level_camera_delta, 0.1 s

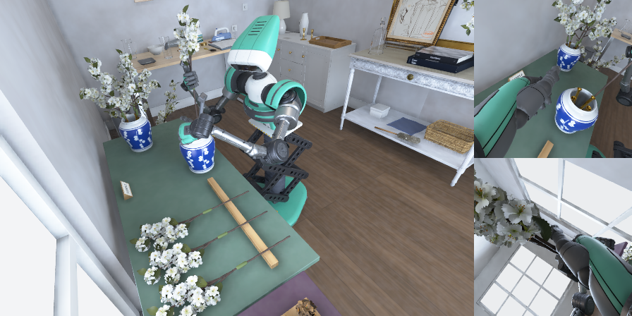R -191 345 1127, 85 -34 -40, -49 -23 -84, 0, tips 56 100 78, 23 46 56, 5 44 53, -13 42 46, -30 46 59. L -206 496 852, 16 66 74, 98 -4 -18, 0, tips 64 -95 80, 22 -64 95, 5 -66 100, -12 -61 95, -30 -56 82. Base. Camera 1591, -5 60 80, 100 9 0

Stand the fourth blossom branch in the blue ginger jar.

R500511498500500501500t500500500i500501500m500501500r500501500l500501500 L500500500t500499500i500500500m500500501r500500500l500500500 B500500500
